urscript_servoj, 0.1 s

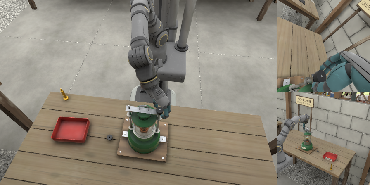R joints 40 24 49 82 7 55 -45, 547 57 289, -1 -1 -100, 71 70 -2, 32, tips 13 17 104, 17 61 106, 3 61 105. Torso joints 475. Base. Camera 907 43 868, -59 -11 -80, -15 99 -2
servoj([0.7020, 0.4179, 0.8593, 1.4224, 0.1179, 0.9562, -0.7847])
rq_move(153)
set_thumb([0.013, 0.017, 0.104])
set_index([0.017, 0.061, 0.106])
set_middle([0.003, 0.061, 0.105])
set_torso([0.475])
set_base([0.000, 0.000, 0.0000])

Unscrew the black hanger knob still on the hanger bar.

servoj([0.5085, 0.2092, 0.6546, 1.6038, -0.1114, 0.7359, -0.0354])
set_index([0.017, 0.061, 0.105])
set_middle([0.004, 0.062, 0.105])
set_base([0.000, 0.000, -0.0001])
